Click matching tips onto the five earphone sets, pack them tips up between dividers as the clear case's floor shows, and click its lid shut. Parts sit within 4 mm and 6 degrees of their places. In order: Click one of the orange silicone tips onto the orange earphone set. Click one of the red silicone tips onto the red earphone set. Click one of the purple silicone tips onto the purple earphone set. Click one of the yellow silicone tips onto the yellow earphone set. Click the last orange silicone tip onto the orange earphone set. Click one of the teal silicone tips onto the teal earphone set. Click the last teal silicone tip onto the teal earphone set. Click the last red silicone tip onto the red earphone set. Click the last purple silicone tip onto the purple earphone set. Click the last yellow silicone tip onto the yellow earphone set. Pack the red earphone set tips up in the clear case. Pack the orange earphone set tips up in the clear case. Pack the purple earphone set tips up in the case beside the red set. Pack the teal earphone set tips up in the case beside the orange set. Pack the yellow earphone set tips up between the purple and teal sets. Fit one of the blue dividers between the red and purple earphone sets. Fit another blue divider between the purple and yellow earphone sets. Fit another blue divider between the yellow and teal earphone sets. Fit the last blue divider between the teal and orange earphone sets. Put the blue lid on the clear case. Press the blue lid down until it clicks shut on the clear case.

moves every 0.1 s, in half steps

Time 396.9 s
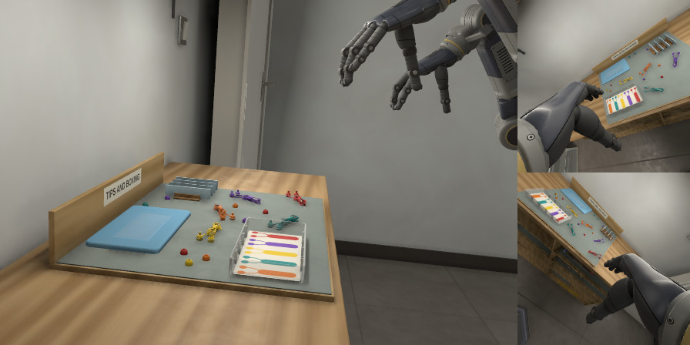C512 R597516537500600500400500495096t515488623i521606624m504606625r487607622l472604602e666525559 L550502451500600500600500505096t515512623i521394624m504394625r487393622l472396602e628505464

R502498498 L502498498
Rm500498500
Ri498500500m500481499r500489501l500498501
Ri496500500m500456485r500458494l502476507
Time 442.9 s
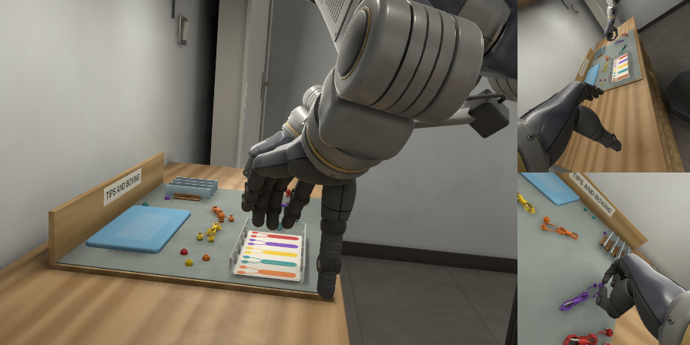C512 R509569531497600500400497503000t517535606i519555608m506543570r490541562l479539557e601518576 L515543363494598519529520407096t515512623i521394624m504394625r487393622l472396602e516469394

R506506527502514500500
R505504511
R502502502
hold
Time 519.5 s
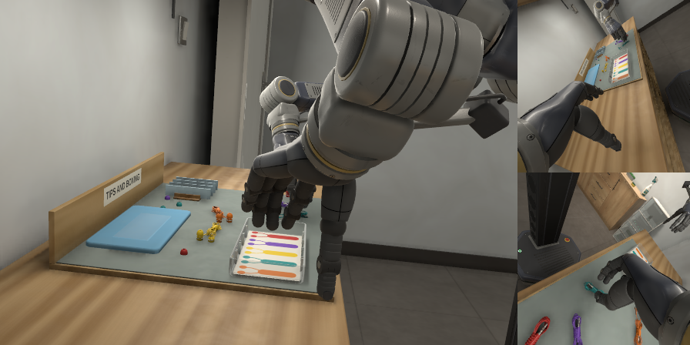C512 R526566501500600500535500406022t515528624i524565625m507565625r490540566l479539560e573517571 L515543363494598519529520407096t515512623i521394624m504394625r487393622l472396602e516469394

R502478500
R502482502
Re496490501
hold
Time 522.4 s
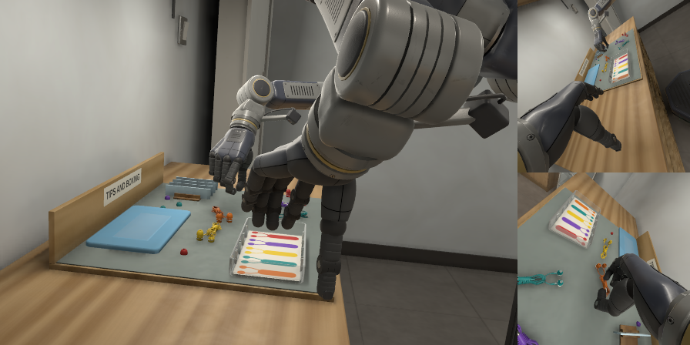C512 R492567500498600499465498406010t517529606i518564608m506543574r490540566l479539560e565516568 L515543363494598519529520407096t515512623i521394624m504394625r487393622l472396602e516469394

R452504498500532500500t500501500
R451504499498532502500t500500499i500498499
R451504499498530502500t500503499i501496498m500500498r500500498l500500498e477494489
R453504500498530502500t500501500i500500499m500500501r499500500l501500500e475492487
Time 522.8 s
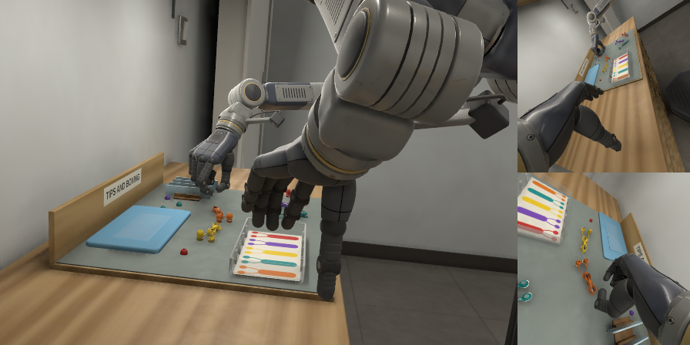C512 R481568499498600499444498417007t517530606i518561607m506543573r490540565l479539559e560515565 L515544363494598519529520407096t515512623i521394624m504394625r487393622l472396602e516469394

R452504498498530502500i500501501m500500501l500500501e474492485
R451506499498530500500r500500501l500500501
R449510499498530500500
R447512500500530500500
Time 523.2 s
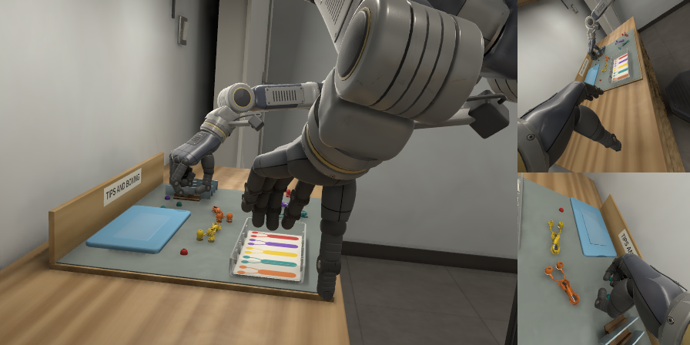C512 R469570499497600498426497432007t517531606i518563608m506543574r490540566l479539560e554514562 L515543363494598519529520407096t515512623i521394624m504394625r487393622l472396602e516469394

R446516498500526502500
R448520497498524502500i500500499
R457520499498520500500e472498474
R467514501500514500500e477494479
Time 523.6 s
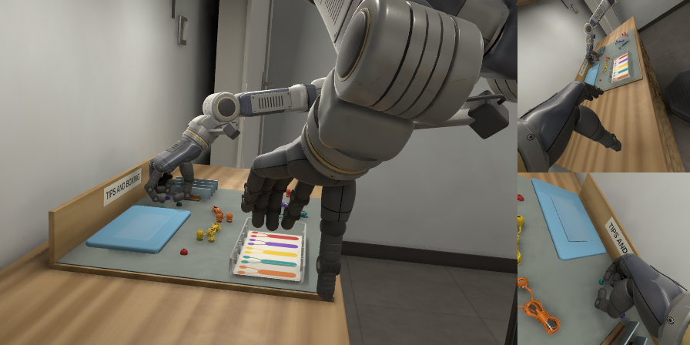C512 R458574499497600498416496446008t517531606i518563608m506543574r490540566l479539560e548514556 L515544363494598519529520407096t515512623i521394624m504394625r487393622l472396602e516469394

R480506500500508502500e486502485
R494502499
hold
hold
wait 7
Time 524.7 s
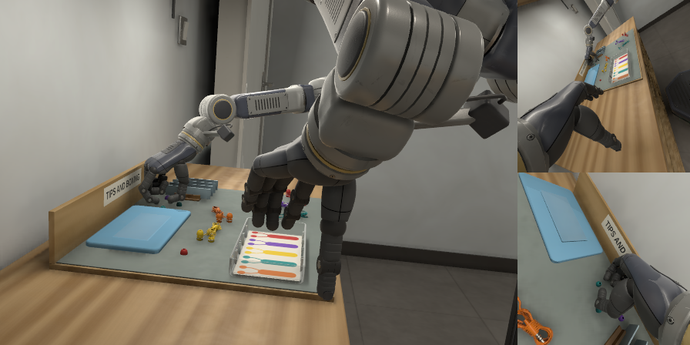C512 R456575499496600498415496447008t517531606i518563607m506543574r490540566l479539560e546514554 L515543363494598519529520407096t515512623i521394624m504394625r487393622l472396602e516469394

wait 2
R503502493
R503506487
R504510489
R503510497
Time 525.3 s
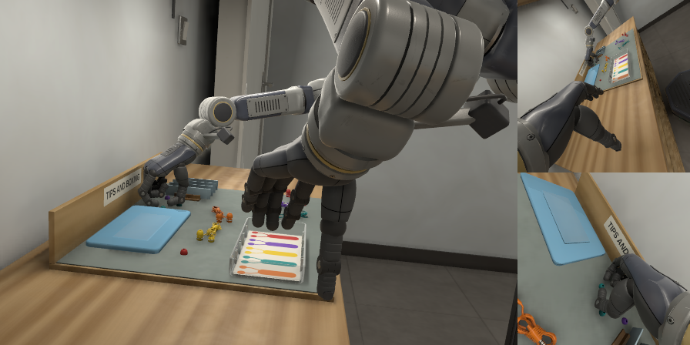C512 R456576497496600498415496447008t517531606i518563607m506543574r490540566l479539560e545515553 L515543363494598519529520407096t515512623i521394624m504394625r487393622l472396602e516469394

hold
hold
hold
hold
R502502500t500505500i500495500
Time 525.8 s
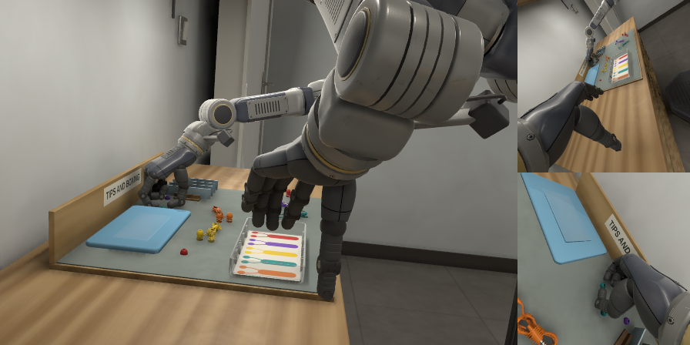C512 R456577497496600498415496448008t517531606i518563607m506543574r490540566l479539560e546515553 L515543363494598519529520407096t515512623i521394624m504394625r487393622l472396602e516469394

R502504500
hold
Ri500495500
Rt500501500
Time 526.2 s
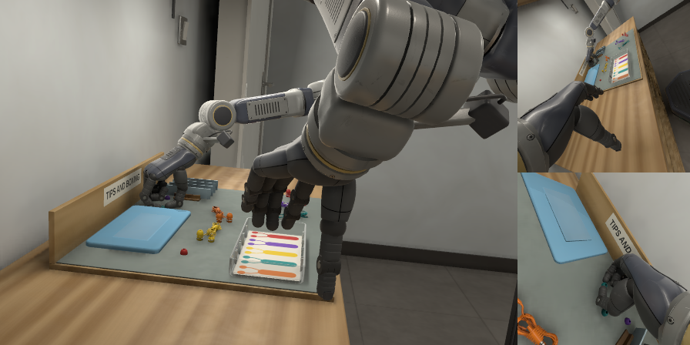C512 R456578497496600498415496448000t517535606i518558608m506543574r490540566l479539560e546516553 L515543363494598519529520407096t515512623i521394624m504394625r487393622l472396602e516469394

Rt500498500i500499500
Rt500499499i500499499m500500499r500500499l500500499
Rm500500498r500501498l500500498
Rt500501499i500498499m500500497l500500498
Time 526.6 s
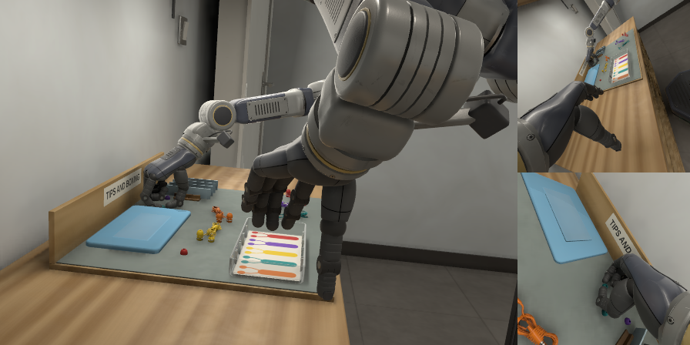C512 R456578497496600498415496447001t517534606i518557608m506543573r490540565l479539559e546516553 L515543363494598519529520407096t515512623i521394624m504394625r487393622l472396602e516469394

Rr500501498l500500498
Rt500504501i500496501m500500502r500499502l500500502
Rt500504501i500496501r500499502
Rt500504501i500496500
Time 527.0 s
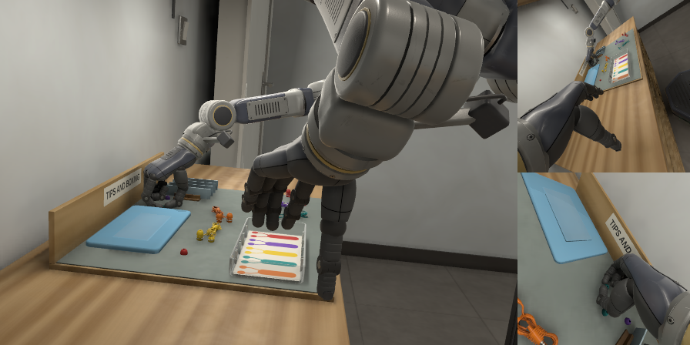C512 R456578497496600498415496447000t517537606i519554608m506543573r490540566l478539559e546516553 L515543363494598519529520407096t515512623i521394624m504394625r487393622l472396602e516469394

Rt500504500m500501501
R502492500t500504500
R502484500t500504500
R502480502t500501499i500497499m500500499r500500499l501500499
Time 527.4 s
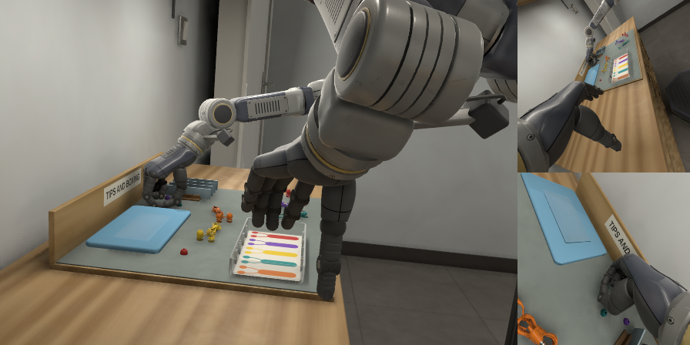C512 R456577497496600498415496447000t517541607i519553608m506543574r490540566l478539560e545515553 L515543363494598519529520407096t515512623i521394624m504394625r487393622l472396602e516469394

R502482502m500500498r500501498l501500498
Rm500500497l500500497
Rt501501499r500501498
hold
